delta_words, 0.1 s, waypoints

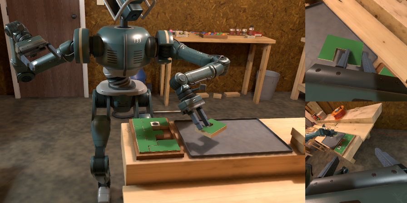R -421 303 1079, 73 51 -45, -61 21 -76, 110. L 233 511 981, 51 71 -49, -69 0 -72, 38. Base. Camera 602, 2 39 92, 100 -5 0

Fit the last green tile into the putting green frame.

R right 0 L left 43 down 1 near 1 ccw 13 close 9 B500500500
